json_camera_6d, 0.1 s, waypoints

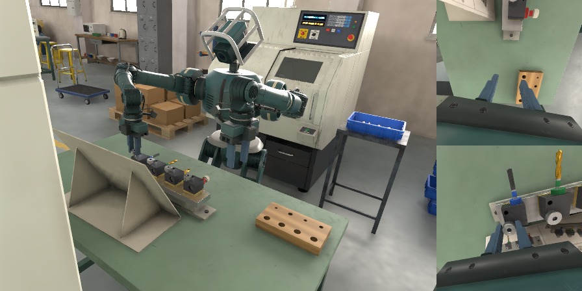R -322 19 1132, -7 92 39, 81 28 -51, 27. L 55 43 853, -6 91 41, 71 -25 66, 46. Base. Camera 631, 6 -91 -41
{"right": {"position": [-0.322, 0.019, 1.132], "rotation": [0.578, -0.283, 0.766, 0.813, 0.280, -0.510], "gripper": 0.027}, "left": {"position": [0.055, 0.043, 0.853], "rotation": [-0.702, -0.329, 0.632, 0.710, -0.253, 0.657], "gripper": 0.046}, "base": [0.000, 0.000, 0.000]}

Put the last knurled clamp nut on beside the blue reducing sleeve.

{"right": {"position": [-0.320, 0.020, 1.132], "rotation": [0.577, -0.284, 0.766, 0.814, 0.279, -0.510], "gripper": 0.014}, "left": {"position": [0.055, 0.043, 0.853], "rotation": [-0.704, -0.331, 0.628, 0.707, -0.248, 0.662], "gripper": 0.046}, "base": [0.000, 0.000, 0.000]}
